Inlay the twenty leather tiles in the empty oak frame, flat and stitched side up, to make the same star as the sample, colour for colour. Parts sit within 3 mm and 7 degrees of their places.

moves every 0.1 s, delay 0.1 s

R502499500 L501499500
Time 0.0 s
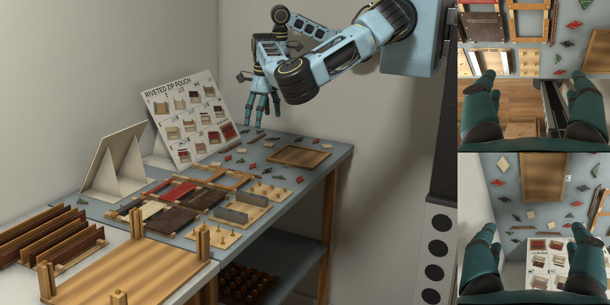C520 R547610749500600500448500415112t519434631i519566631m481566631r481434631e619581743 L527620657500600500552500585112t519566631i519434631m481434631r481566631e543574582

R502502500 L501502500
R502508500e499508500 L501508500e500509501
R501518500e499517500 L502517500e500518501
R501526500e499525500 L502526500e500526501
R501532500e500528499 L501532500e500529501
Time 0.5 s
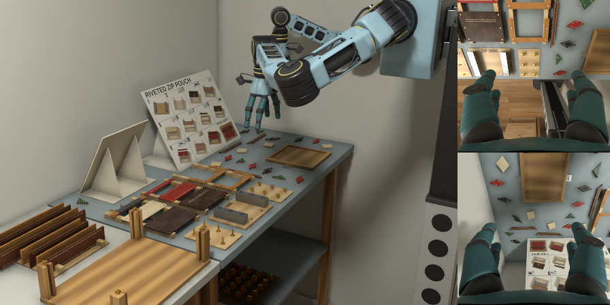C520 R547613748500600500448500415112t519434631i519566631m481566631r481434631e619583743 L527623657500600500552500585112t519566631i519434631m481434631r481566631e543576582

R501531500e500528499 L501532500e501529501
R502528500e500527499 L501528500e500528501
R502526500e499526500 L502526499e500527501
R502524500e499525500 L502524499e499527501
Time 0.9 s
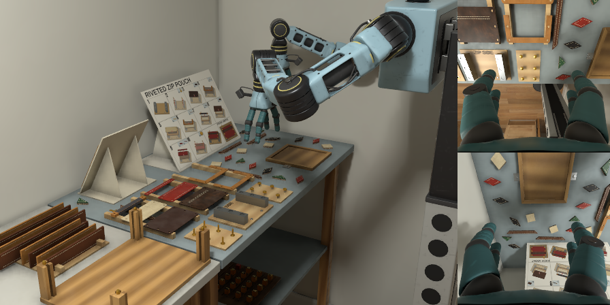C520 R547623749500600500448500415112t519434631i519566631m481566631r481434631e619593743 L527633657500600500552500585112t519566631i519434631m481434631r481566631e543586582

R501519500e497523501 L501519500e499525502
L501510500
hold
hold
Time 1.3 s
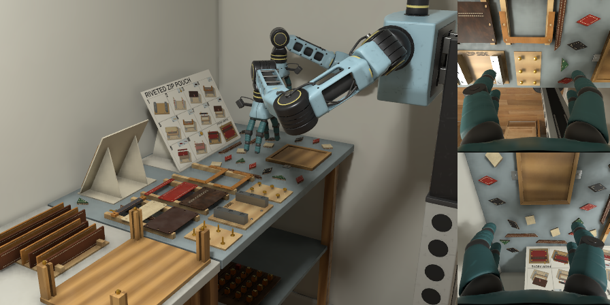C520 R547630749500600500448500415112t519434631i519566631m481566631r481434631e619601743 L527640657500600500552500585112t519566631i519434631m481434631r481566631e543594582

hold
B500501499
B501505494
B503513484
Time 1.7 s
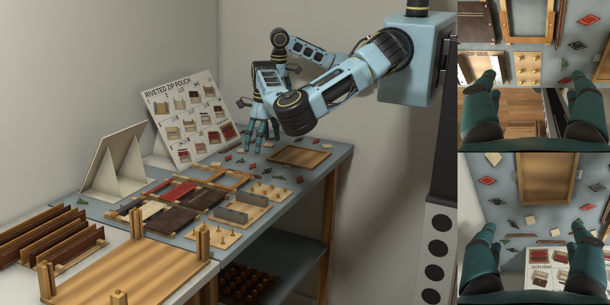C520 R547630749500600500448500415112t519434631i519566631m481566631r481434631e619601743 L527640657500600500552500585112t519566631i519434631m481434631r481566631e543594582

B506523473
R499500497 B509532464
B511539455
B513546446
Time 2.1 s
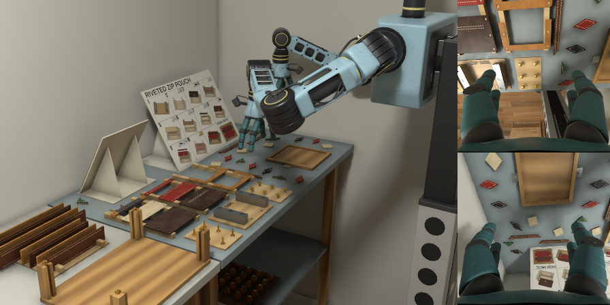C520 R548630750500600500440500420112t519434631i519566631m481566631r481434631e619601736 L520640660500600500560500580112t519566631i519434631m481434631r481566631e526594585

B515551439
B517555435
B518558431
B519561428
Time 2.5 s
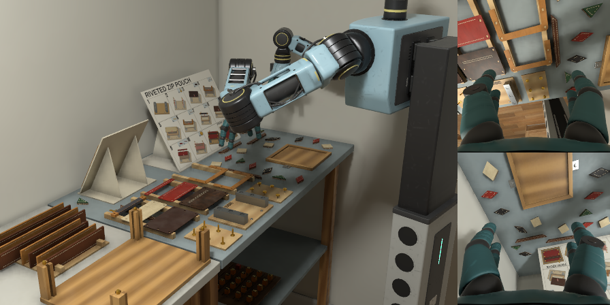C520 R551630750500600500426500432112t519434631i519566631m481566631r481434631e618601724 L507640668500600500574500568112t519566631i519434631m481434631r481566631e497594594

B519561428
B519560430
B518557432
B516554436
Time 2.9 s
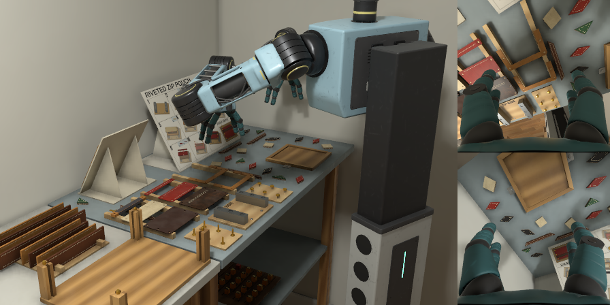C520 R553630751500600500415500448112t519434631i519566631m481566631r481434631e615601714 L494640678500600500585500552112t519566631i519434631m481434631r481566631e475594605

B514548443
B512542450
B510535459
B508528468
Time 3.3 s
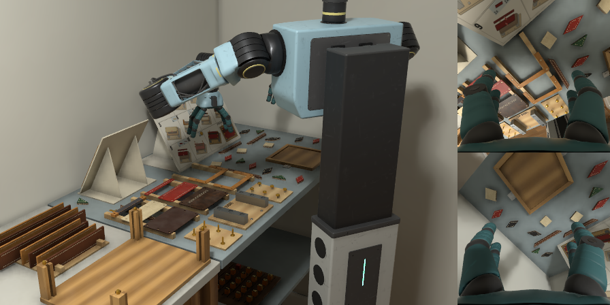C520 R556630751500600500407500463112t519434631i519566631m481566631r481434631e611601704 L485640690500600500593500537112t519566631i519434631m481434631r481566631e453594621

B505519478
B502509489
L503499499
hold
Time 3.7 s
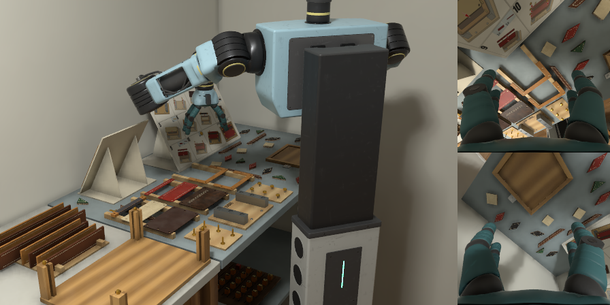C520 R557630751500600500405500470112t519434631i519566631m481566631r481434631e609601700 L482641695500600500595500530112t519566631i519434631m481434631r481566631e445594629

hold
hold
hold
hold
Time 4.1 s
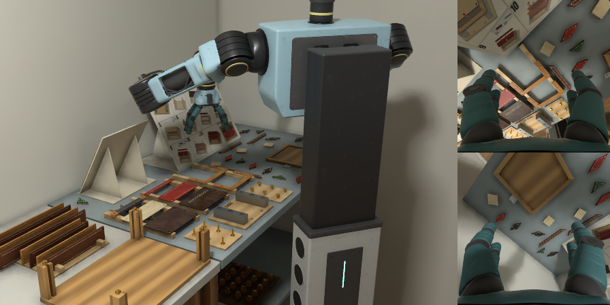C520 R558630751500600500405500470112t519434631i519566631m481566631r481434631e608601700 L483640695500600500595500530112t519566631i519434631m481434631r481566631e446594628

hold
hold
hold
hold
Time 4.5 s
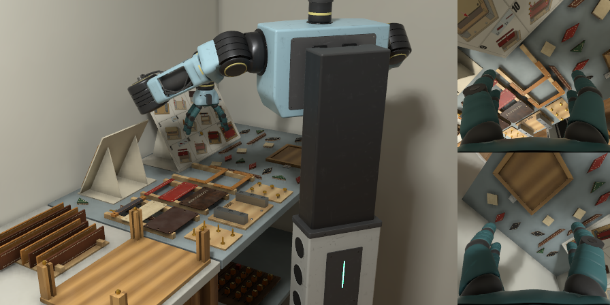C520 R557630751500600500405500470112t519434631i519566631m481566631r481434631e608601700 L482640695500600500595500530112t519566631i519434631m481434631r481566631e446594628

hold
R507499493e509502499 L496499490500493500500t500493500i500507500m500507500r500493500
R516499485e523504499 L492499480500486500500t500488500i500512500m500512500r500488500
R527499474e542505498 L485499466500475500500t500488500i500512500m500512500r500488500
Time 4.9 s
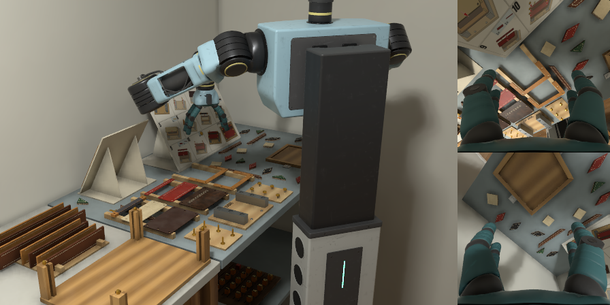C520 R558630751500600500405500470112t519434631i519566631m481566631r481434631e609601700 L482640695500600500595500532112t519565631i519435631m481435631r481565631e445594628

R536499465e554504496 L480500455500467500500t500489500i500511500m500511500r500489500
R543500457e562502491 L475500446500459500500t500489500i500511500m500511500r500489500
R548500453e568496487 L472499440499454500500t500489500i500511500m500511500r500489500
R550500452e572486485 L470499437499452500500t500489500i500511500m500511500r500489500
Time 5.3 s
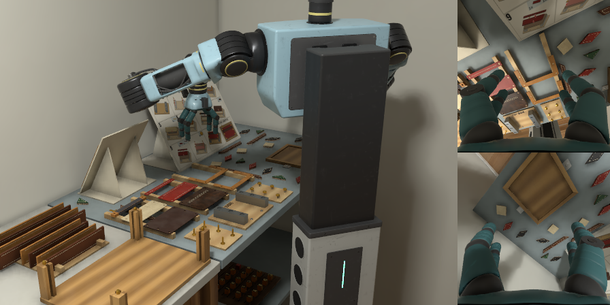C520 R568630741500600501405500470112t519434631i519566631m481566631r481434631e625603698 L476641681500600501578499562084t519550631i519449631m481449631r481551631e440589613

R551500451e574475483 L470499436499451500500t500498500i500504500m500504500r500496500
R551500451e573464480 L470499436499451500500t500487499i500520499m500520499r500480499
R551500450e571455475 L470501436499451500500t500497500i500505500m500505500r500495500
R551500450e566451468 L470514436499451500500t500484498i500522497m500522497r500478497e520422470
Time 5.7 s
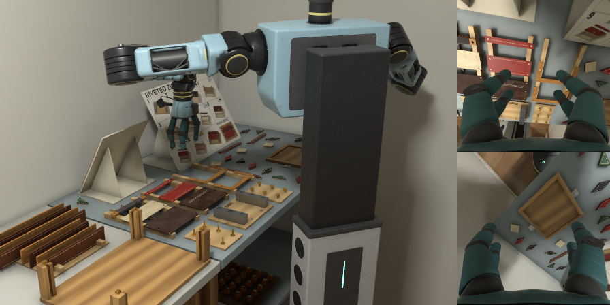C520 R584630725500600502405501470112t519434631i519566631m481566631r481434631e650597692 L465641661500600501533499594065t519540631i519459632m481459632r481541631e436563593

R550500451 L469529436499451500500t500504500i500495500m500495500r500505500e519447480
R543500457 L469543435500451500500i500494500m500494500r500506500e513472488
R534500465 L468550435500451500500
R523501476 L468549435500451500500t500503500
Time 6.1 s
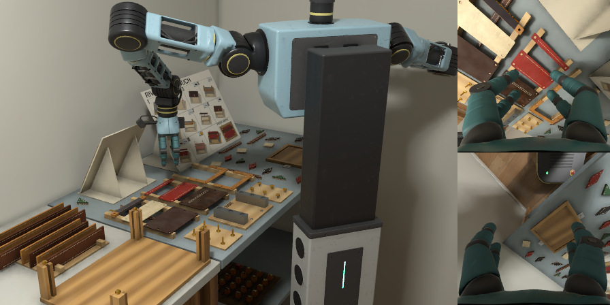C520 R601630709500600501405500470112t519434631i519566631m481566631r481434631e671580680 L455649640500600500476500597052t519536631i519467631m481467631r481533631e442542585

R515503484 L469544437499453500500
L474534444499459500500
L479525455499467500500
L486516468499477501500
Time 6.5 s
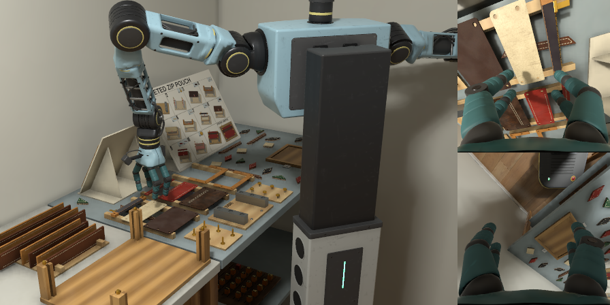C520 R607631703500600500405500470112t519434631i519566631m481566631r481434631e677570674 L444665619501600501429500570061t519539631i519462631m481462631r481538631e442542584

L492510480499485501500
L496505490
hold
hold
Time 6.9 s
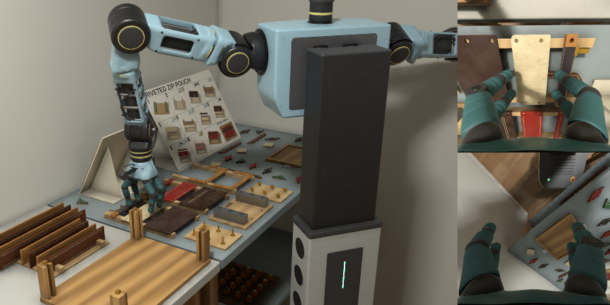C520 R607631703500600500405500470112t519434631i519566631m481566631r481434631e677569674 L440669610500600500415500553061t519539631i519462631m481462631r481538631e442543583

L501499500500500500500
L501499500
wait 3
R501500499
L501499499
R502500498
hold
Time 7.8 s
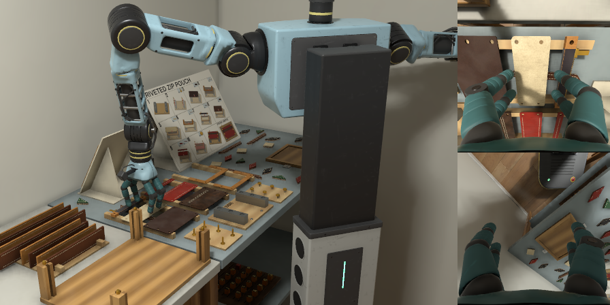C520 R607631703500600500405500470112t519434631i519566631m481566631r481434631e677569673 L440669610500600500415500552061t519539631i519462631m481462631r481538631e442543583

L501500499
hold
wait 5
L501502497
L502506495
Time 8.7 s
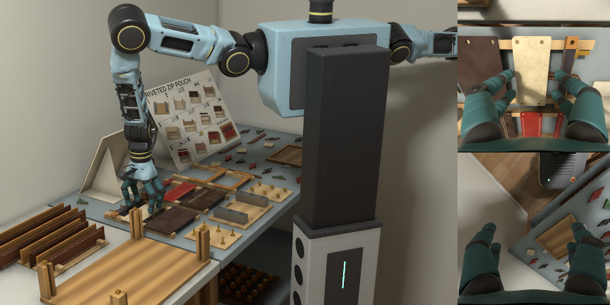C520 R607631702500600500405500470112t519434631i519566631m481566631r481434631e677569673 L440669610500600500415500552061t519539631i519462631m481462631r481538631e442543583

L503509494501499500500
L502511496
L501511497
L501511498
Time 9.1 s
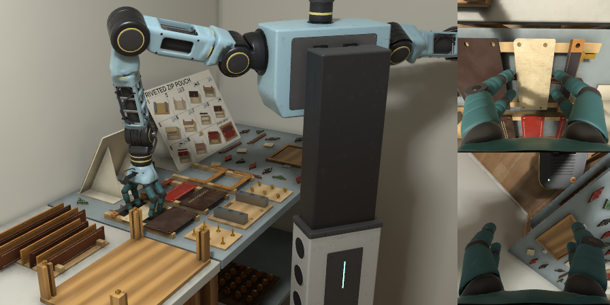C520 R607631702500600500405500470112t519434631i519566631m481566631r481434631e677569673 L441672609500600500414500552061t519539631i519462631m481462631r481538631e442545583

L501509499
L501507500
hold
hold
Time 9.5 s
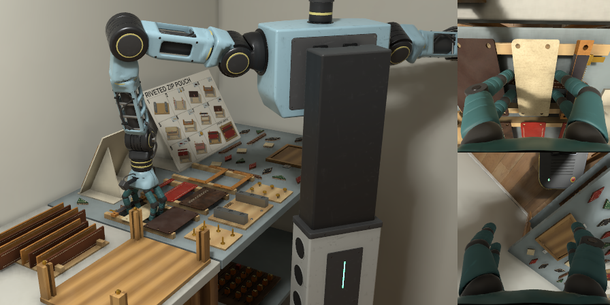C520 R607631702500600500405500470112t519434631i519566631m481566631r481434631e677569673 L441675609500600501414500552061t519539631i519462631m481462631r481538631e441548583

hold
hold
Lt500495500i500505500m500505500r500495500
hold
Lt500495500
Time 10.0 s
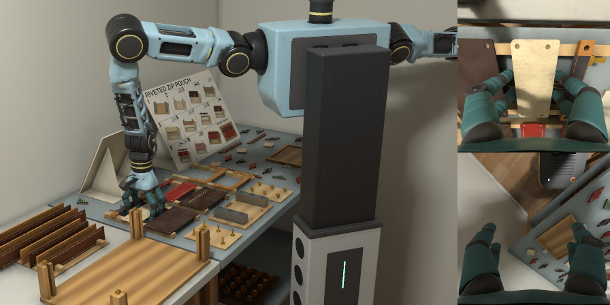C520 R607631702500600500405500470112t519434631i519566631m481566631r481434631e677569673 L441676609500600500414500552055t519536631i519464631m481464631r481536631e440548583

Lt500499500i500501500m500501500r500495500
Lt500497500i500504500m500504500
Lt500494500i500510499m500510499r500491499
Lt500491498i500515497m500515497r500487497
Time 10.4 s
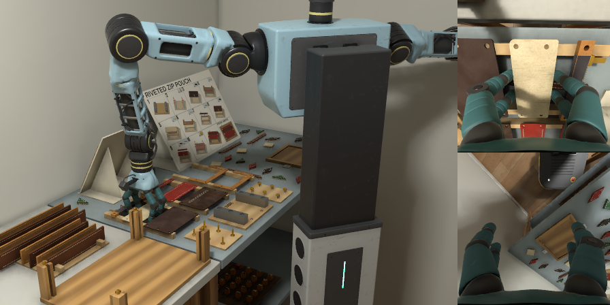C520 R607631702500600500405500470112t519434631i519566631m481566631r481434631e677569673 L441676609500600500414500552053t519534631i519465631m481465631r481534631e440548583

hold
L500497499
L500494499t500491499i500512498m500512498r500488498
L501488499t500492500m500509499r500491499
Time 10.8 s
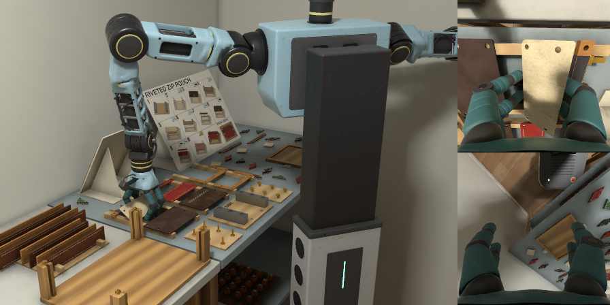C520 R607631702500600500405500470112t519434631i519566631m481566631r481434631e677569673 L441675609500600500414500552032t519526629i519478629m481478629r481523629e441548583

L501483499t500492500i500508499m500508499r500492499
L504483505t500499502i500499503m500499503r500501503
L509488514t500502502i500494503m500494503r500507503
L517494527t500501501i500499501m500500501r500501501
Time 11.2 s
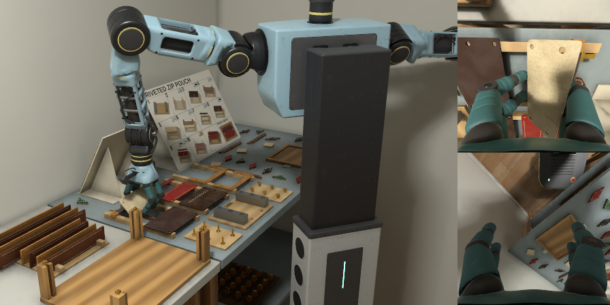C520 R607631702500600500405500470112t519434631i519566631m481566631r481434631e677569673 L441670610500600500414500552020t519519630i519483630m481483630r481517629e442544583

L526497541t500495499i500508498m500508498r500492498
L533499553t500492498i500513496m500513496r500486496
L537499559t500496500i500503501m500503501r500498501
L528499544t500498501i500500502m500500502r500500502
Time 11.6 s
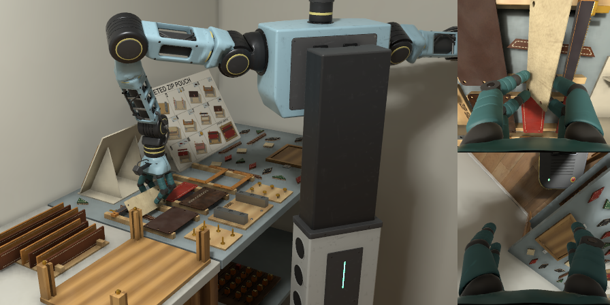C520 R607631702500600500405500470112t519434631i519566631m481566631r481434631e677569673 L451669626500600500414500552008t519514630i519490628m481490628r481510628e440551584

L515499524t500499502i500499503m500499503r500501503
Lt500497501i500502501m500502501
L502500501t500496500i500504500m500504500r500496500
Lt500494500i500505500m500505500r500495500
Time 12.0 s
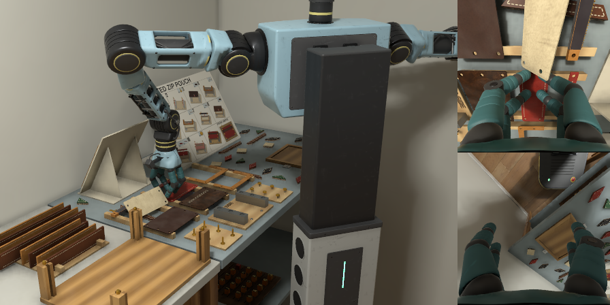C520 R607631702500600500405500470112t519434631i519566631m481566631r481434631e677569673 L455669632500600500414500552008t519513631i519488631m481489631r481512631e438556586

Lt500495500i500505500m500505500r500495500
Lt500509500i500490500m500490500r500510500
L500499500t500523500i500477500m500476500r500523500
Lt500528500i500469500m500469500r500530500
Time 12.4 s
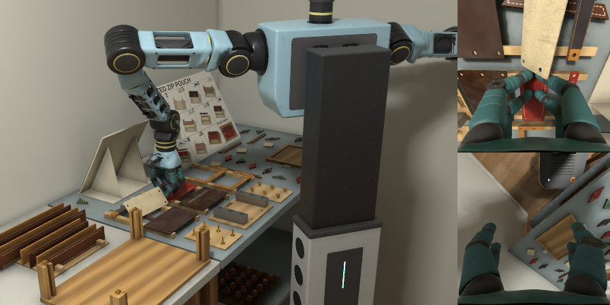C520 R607631702500600500405500470112t519434631i519566631m481566631r481434631e677569673 L455669632500600500414500552017t519518632i519484631m481484631r481516631e438556586

Lt500522500
L500500499
hold
Lr500503500
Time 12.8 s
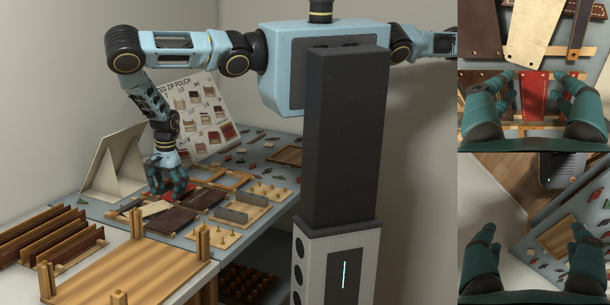C520 R607631702500600500405500470112t519434631i519566631m481566631r481434631e677569673 L455669632500600500414500552061t519539632i519461631m481462631r481538631e438556586

hold
hold
L500499499
L499499500
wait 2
L499500500
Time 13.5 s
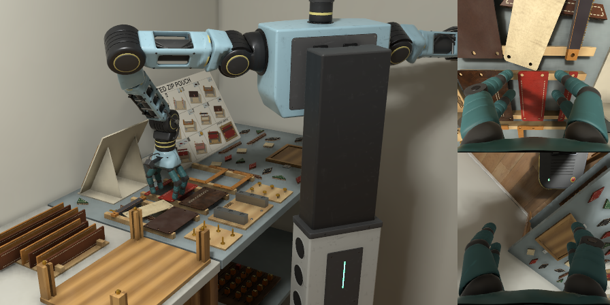C520 R607631702500600500405500470112t519434631i519566631m481566631r481434631e677569673 L455669633500600500414500552063t519540632i519461631m481461631r481539631e438556586

hold
L499500500
hold
L499499500
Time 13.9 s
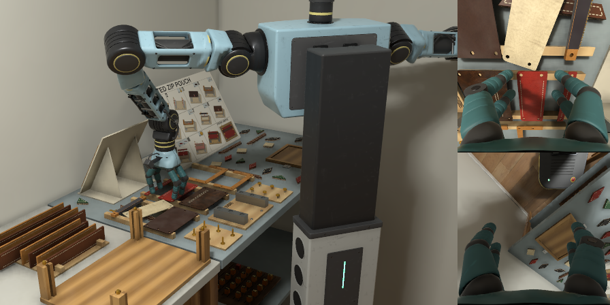C520 R607631702500600500405500470112t519434631i519566631m481566631r481434631e677569673 L454669633500600500414500552063t519540632i519461631m481461631r481539631e438556586

hold
L499499500
L499500500
hold
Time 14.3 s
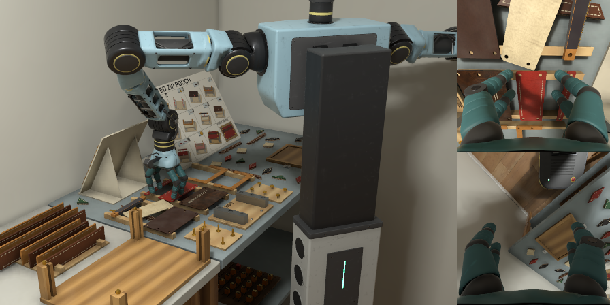C520 R607631702500600500405500470112t519434631i519566631m481566631r481434631e677569673 L454669633500600500414500552063t519540632i519461631m481461631r481539631e438556586

hold
hold
L496499491500504500500
L491499481500508500500
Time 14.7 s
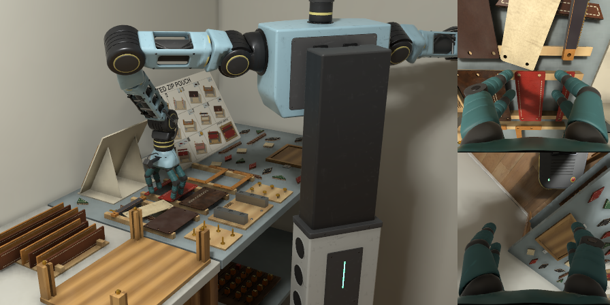C520 R607631702500600500405500470112t519434631i519566631m481566631r481434631e677569673 L453669633500600500415500553063t519540632i519461631m481461631r481539631e438556586

L484500467500515500500
L480500458500519500500
L479499457500520500500
L481499461500518500500
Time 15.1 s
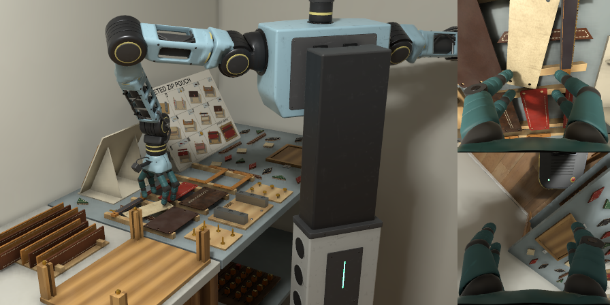C520 R607631702500600500405500470112t519434631i519566631m481566631r481434631e677569673 L448670623500600500425500566063t519540632i519461631m481461631r481539631e440550584

L486501471500513501500
L491502481500509501500
L496502490
hold
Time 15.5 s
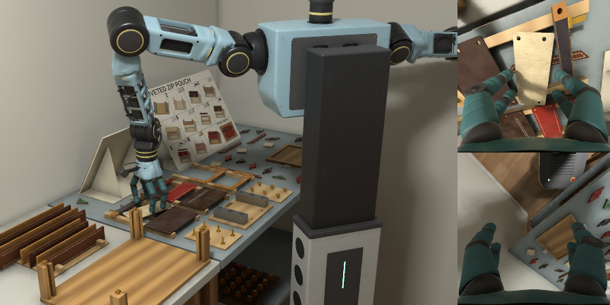C520 R607631702500600500405500470112t519434631i519566631m481566631r481434631e677569673 L443670614500600501435499576063t519540632i519461631m481461631r481539631e441545583

hold
hold
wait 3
L502503499
L503506498
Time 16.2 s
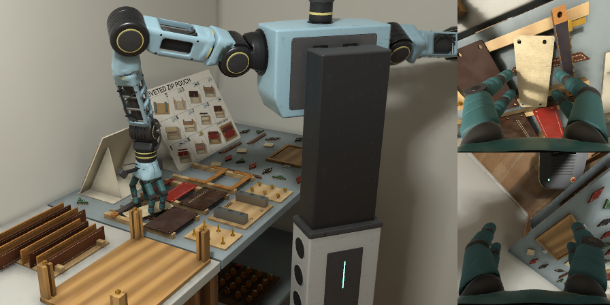C520 R607631702500600500405500470112t519434631i519566631m481566631r481434631e677569673 L443670613500600500436500577063t519540632i519461631m481461631r481539631e441545583

L502509498
L501509499
L499508498
L498509497500500500500
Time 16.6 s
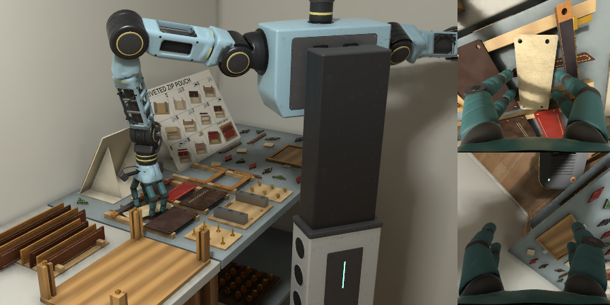C520 R607631702500600500405500470112t519434631i519566631m481566631r481434631e677569673 L444672613500600500436500577063t519540632i519461631m481461630r481539631e441546584

L496510497
L495510497m500498502
L495510497m500497502
Lm500496503
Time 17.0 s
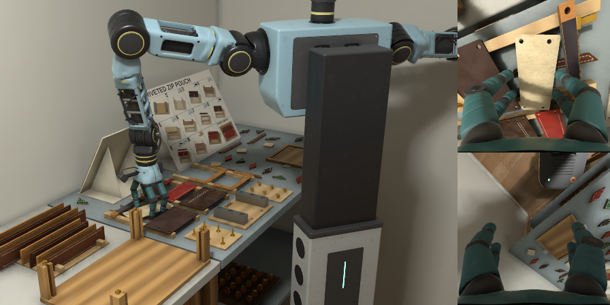C520 R608632702500600500405500470112t519434631i519566631m481566631r481434631e677569673 L444673612502600500436501577063t519540632i519461631m481463629r481540631e440547584

hold
Lm500495503
hold
Lm500494503
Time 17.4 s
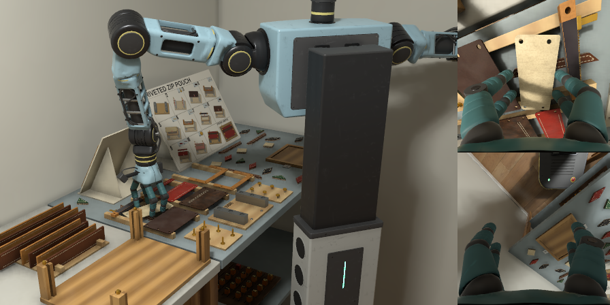C520 R608632702500600500405500470112t519434631i519566631m481566631r481434631e677569673 L444673612503600500436501577063t519540632i519461631m481463630r481540631e440547584

L495510497
Lm500493504
L496506498502500500500
L499498500506500495500m500492504
